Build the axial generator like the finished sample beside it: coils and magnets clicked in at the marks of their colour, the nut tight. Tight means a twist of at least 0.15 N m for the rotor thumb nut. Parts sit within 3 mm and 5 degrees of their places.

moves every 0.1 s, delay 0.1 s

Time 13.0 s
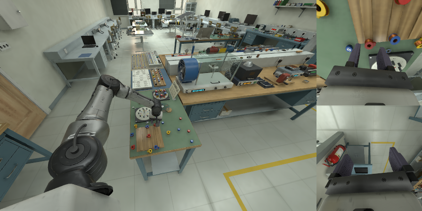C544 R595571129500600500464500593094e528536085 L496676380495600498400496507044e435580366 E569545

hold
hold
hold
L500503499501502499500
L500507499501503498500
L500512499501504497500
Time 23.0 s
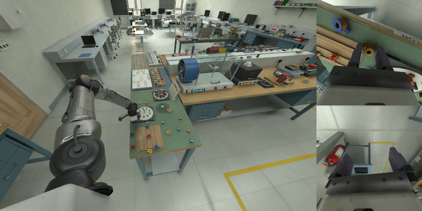C544 R595570129500600500464500593094e528536085 L454684378509596472474529592038e411576358 E569545

L500501499
hold
hold
L500500500500500500462
hold
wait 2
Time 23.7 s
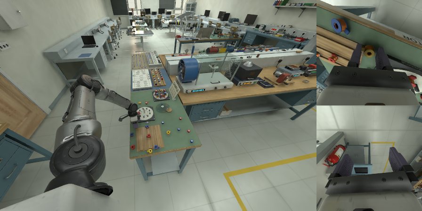C544 R595571129500600500464500593094e528536085 L454685377509596472474529592038e412576358 E569545

hold
hold
hold
hold
L500494500
L500486501500502500500
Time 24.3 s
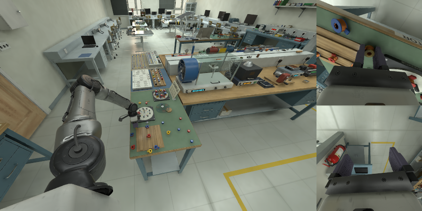C544 R595570129500600500464500593094e528536085 L454685377509596472474529592024e412576358 E569545

L500478504503511501500
L501474509506520501500
L503476517509529501500
L505481524511535500500
L507489529512538499500
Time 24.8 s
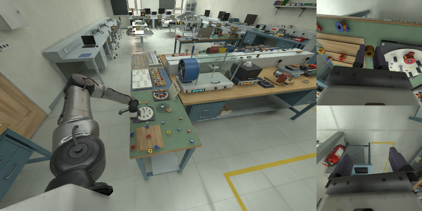C544 R595571129500600500464500593094e528536085 L455674382500598480504520598024e406573356 E569545

L509495531512536498500
L509500530510532497500
L509501527508527496500
L508503524506519497500
L507504521504512498500
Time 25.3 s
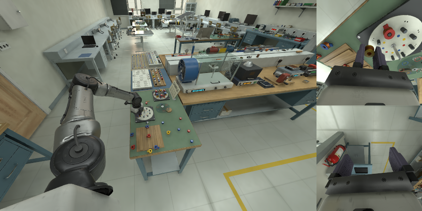C544 R595570129500600500464500593094e528536085 L459672397499600498557502582024e410574358 E569545

L505506514
L502507507
L500505502500500500500
L500502501
hold
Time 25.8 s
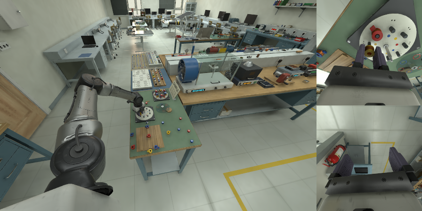C544 R595570129500600500464500593094e528536085 L461675402500600501563499578024e415575360 E569545

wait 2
L499503500500500499500
L499505501
L499508500499500499500
L500509500
L500511500
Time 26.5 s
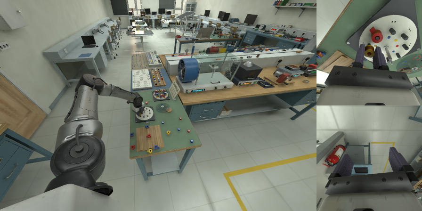C544 R595571129500600500464500593094e528536085 L461677402501600500563499578024e416576360 E569545

L500510500
L500508500
L500507500
L500507500
L500510500
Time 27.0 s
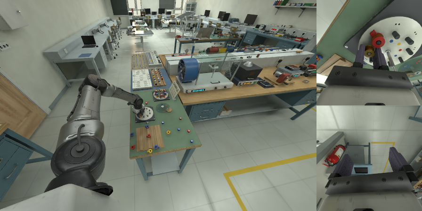C544 R595571129500600500464500593094e528536085 L461681402502600500563499578024e419577362 E569545

L500512500
L500514500
L500513500
hold
hold
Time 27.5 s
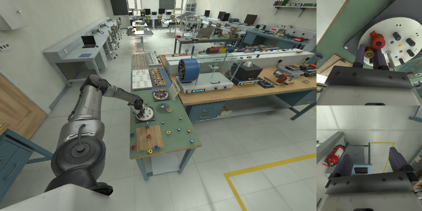C544 R595571129500600500464500593094e528536084 L461682402501600499563500578024e420578362 E569545

L500506500502500500510
L500501500
L500500500
hold
hold
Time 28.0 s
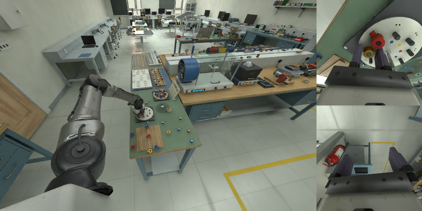C544 R595570129500600500464500593094e528536085 L461682402501600500563500578034e420577362 E569545

hold
hold
L499500500
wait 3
L500493500500500500510
L500486497500500499500
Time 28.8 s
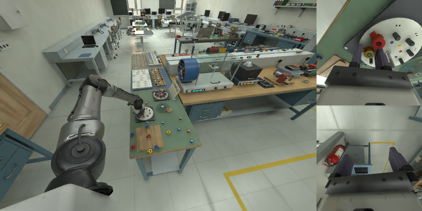C544 R595570129500600500464500593094e528536085 L460682402501600500563499578034e419577362 E569545

L496483483501497499500
L492485466503494498500
L488491451505490498500e462486482
L486496444506487497500
L487499443507486497500
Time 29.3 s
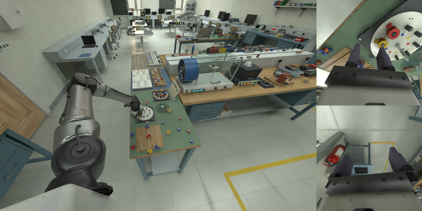C544 R595571129500600500464500593094e528536085 L458675390503600505557495582044e407572356 E569545

L486500445507486498500
L488502450506488498500e480498486
L489503456504490498500e482503487
L492505464503493499500e489505492
L493507472502496500500e498501499
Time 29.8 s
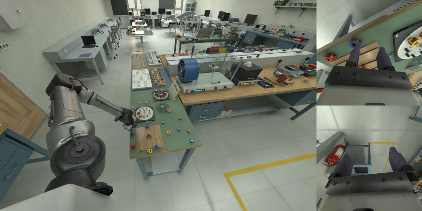C545 R595571129500600500464500593094e528536085 L451675364505599516537483591044e395569348 E569545

L496509484e507501505
L498509493e509500507
Le508499506
L500503500
Le505495504
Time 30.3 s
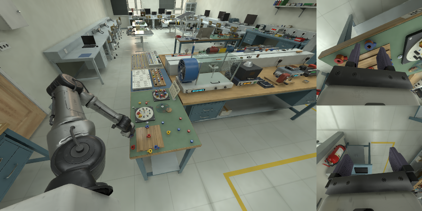C544 R595571129500600500464500593094e528536085 L449679356504598518534481592044e397570349 E569545

hold
hold
hold
hold
L500506501499499498500e508499505
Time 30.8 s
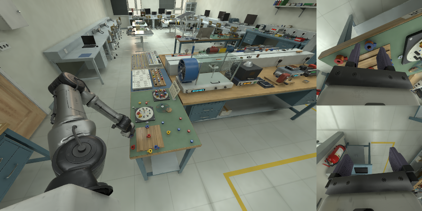C544 R595571129500600500464500593094e528536085 L449679356504598518534481592044e398569351 E569545

L501513503497498497500e513500509
L501516503e516502511
L501513503e515505509
L500508501
hold
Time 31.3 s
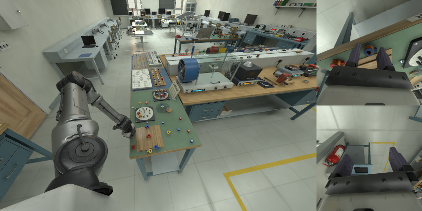C544 R595571129500600500464500593094e528536085 L450685357506599516532483593044e404569354 E569545

R500500500
hold
L501500500500500500460
L500500500500500500460
L500500500500500499460
hold
L500500500500500500460
L500500500500500501467
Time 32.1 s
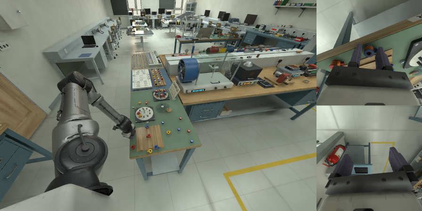C544 R595571129500600500464500593094e528536085 L450685357507598516532483593033e405570355 E569545

hold
hold
hold
hold
L500492500
L500483502500497500500
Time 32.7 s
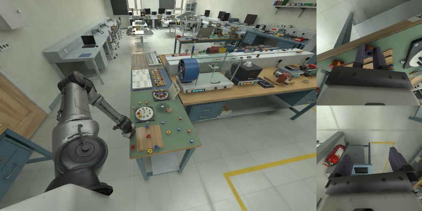C544 R595571129500600500464500593094e528536085 L450685357506599516532483593024e405570355 E569545

L501474512499490500500
L502470525498482500500
L504474538497475500500
L505483546496469501500e500500500
L507491549495465500500e506508505
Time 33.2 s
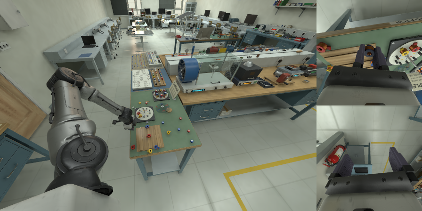C544 R595571129500600500464500593094e528536085 L451673368502599514505486599024e400563351 E569545

L507494548496464500500e511510508
L506497547496463499500e516512511
L506499548496463499500e517513511
L507500549496464498500
L508502548497466498500
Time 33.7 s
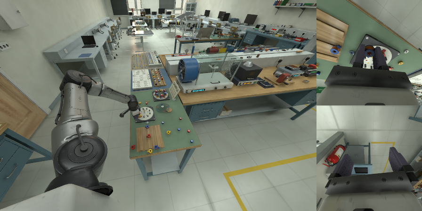C544 R595571129500600500464500593094e528536085 L454671393497600504444495582024e405568355 E569545

L507502546498471497500
L507503543499476498500
L505504537499483498500
L504506530499489499500
L502508519500495500500
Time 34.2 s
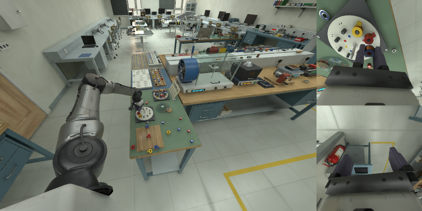C544 R595570129500600500464500593094e528536085 L457672414500600500414500551024e418576361 E569545

L501508510
L500506503
L499503501500500500500
hold
hold
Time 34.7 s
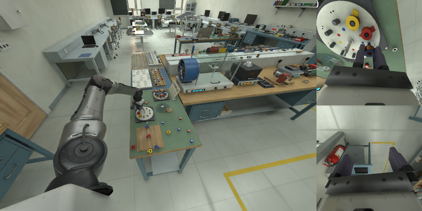C544 R595570129500600500464500593094e528536085 L458675418500600500413500549024e424579363 E569545

hold
L500502500
L500505500
L500508500
L500509500
L500510500
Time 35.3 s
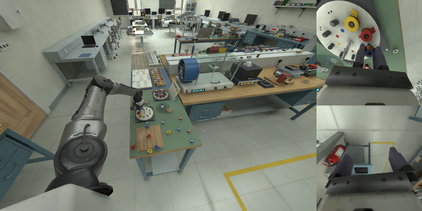C544 R595570129500600500464500593094e528536085 L458677419500600500413500549024e425580364 E569545

L500511500
L500509500
L500506500
L500507500
L500509500
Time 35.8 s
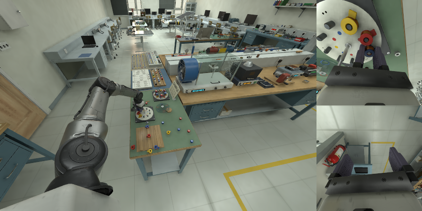C544 R595571129500600500464500593094e528536085 L458681419500600500413500549024e428582364 E569545

L500512499
L499514499
L499513499
hold
L499511499500500500500
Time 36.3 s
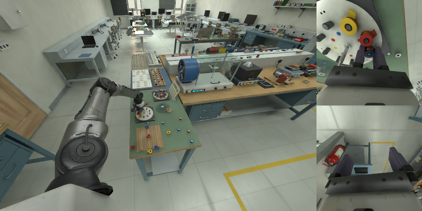C544 R595571129500600500464500593094e528536084 L458682419500600499413500548024e429582364 E569545

hold
L499510499500500500510
L499505499
L499501499
L499500499
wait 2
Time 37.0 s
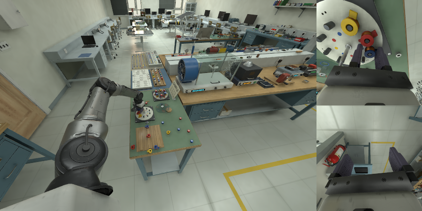C544 R595570129500600500464500593094e528536085 L458682418500600499413500548034e429582364 E569545

L500500500
hold
hold
L500491500500500500510
L500480500
L500464501
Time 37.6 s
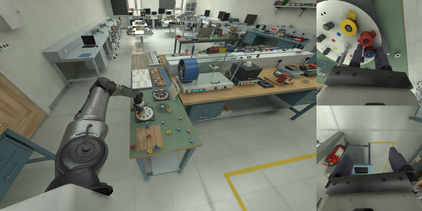C544 R595570129500600500464500593094e528536085 L458681418499600499413500548034e428582364 E569545

L503454498500498499500
L519462483500492499500
L536478467499486498500
L547492457499480497500
L547496457500477497500
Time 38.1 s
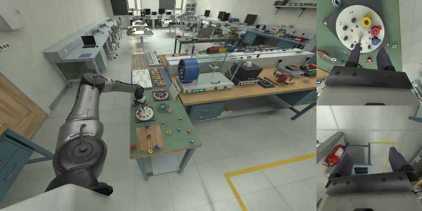C544 R595571129500600500464500593094e528536085 L465664412501600500408501539044e418574361 E569545

L545498458500474497500
L545499459500473496500
L544501459501472496500
L544501460502471496500
L544502460502471496500
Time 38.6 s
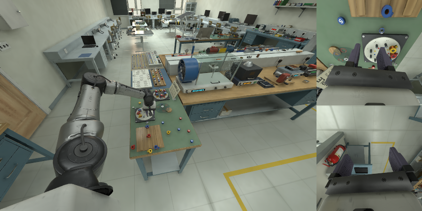C544 R595570129500600500464500593094e528536085 L488663391507600503400507496044e420575362 E569545

L543504461502472496500
L543509461502473497500e532512509
L542512462502474497500e538512508
L539516465502478498500
L532522470501483499500
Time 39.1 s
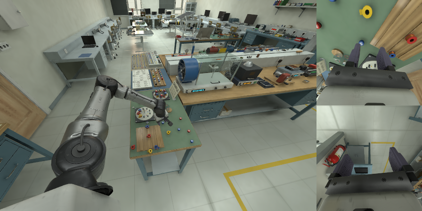C544 R595571129500600500464500593094e528536085 L510666371509599511414513451044e434580366 E569545

L522526479501488499500
L513526487501492499500
L506521494
L502515498
L501508501
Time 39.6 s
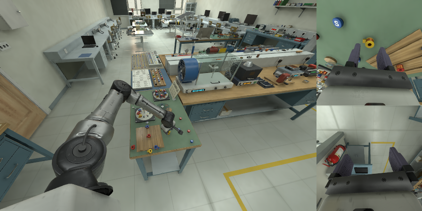C544 R595571129500600500464500593094e528536085 L520678361508599514425516435044e449588367 E569545

L500503501
hold
hold
hold
L500507501500500499500
L500513502499500498500
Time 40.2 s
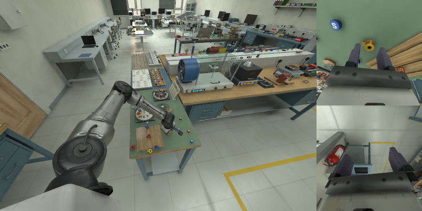C544 R595571129500600500464500593094e528536085 L521680362508599514425516436044e450589366 E569545

L501516502
L501512502
L501507501
L500503500
hold
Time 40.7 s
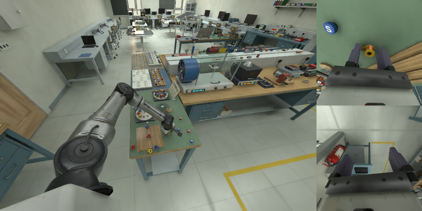C544 R595571129500600500464500593094e528536085 L521686362510599513425516435044e451591366 E569545

hold
L500500500500500500460
L500500500500500500460
L500500500500500500460
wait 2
L500500500500500500465
hold
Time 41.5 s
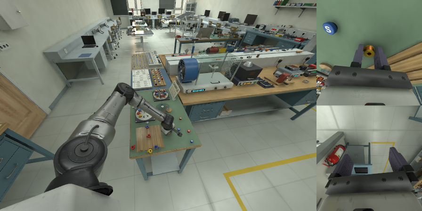C544 R595571129500600500464500593094e528536085 L521686362510599513425516435026e451591366 E569545

hold
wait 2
L500491500500501500500
L498482502500502500500
L491472512499507500500
L482469524498514502500
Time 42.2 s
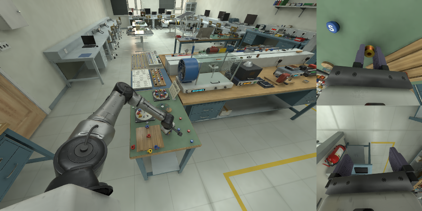C545 R595571129500600500464500593094e528536085 L521682363510599513425516436024e450590366 E569545

L472473535497520503500
L465483542497524504500
L462491545497527504500
L462496546498529505500
L462499546498529505500
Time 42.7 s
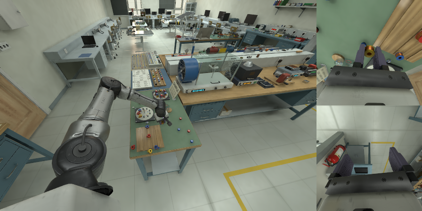C544 R595571129500600500464500593094e528536085 L507671380509599505407510465024e435582366 E569545

L463501546499528505500
L465502543500525505500
L468503539500520504500
L473504533500514503500
L479506527500509502500
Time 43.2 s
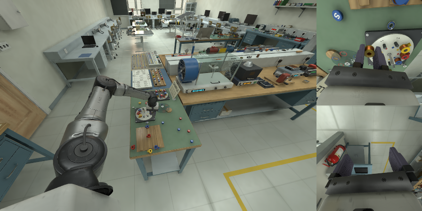C544 R595571129500600500464500593094e528536085 L488672402502600501400502509024e430580365 E569545

L487508517500505501500
L493508509
L497506503
hold
hold
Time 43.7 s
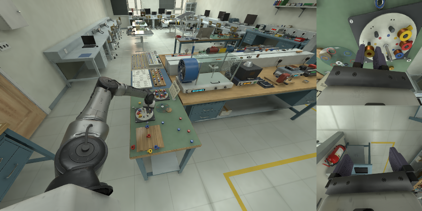C544 R595571129500600500464500593094e528536085 L482675410500600500402500518024e432582365 E569545

hold
hold
L500503500501500500500
L500505500
L500508499
L500509500
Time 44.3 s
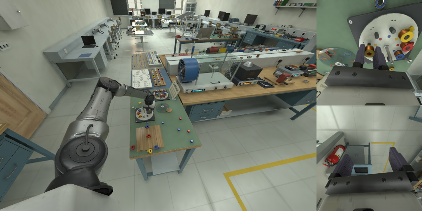C544 R595571129500600500464500593094e528536085 L482677410500600501402500518024e432582365 E569545

L500511500e508503502
L500510500e507502501
L500508500e506502501
L500507500
L500507500
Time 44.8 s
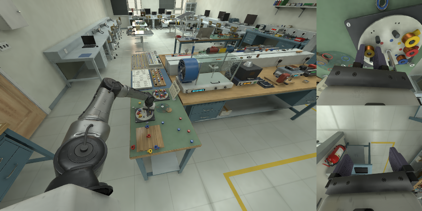C544 R595571129500600500464500593094e528536085 L482682410500600501402500518024e435584366 E569545

L500509500
L500512500
L500514499
hold
hold
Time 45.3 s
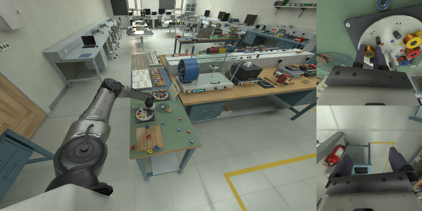C544 R595571129500600500464500593094e528537084 L482682410501600501402501518024e436585366 E569545

hold
L500506499501500500510
L500501499
L500500499
L500499499
hold
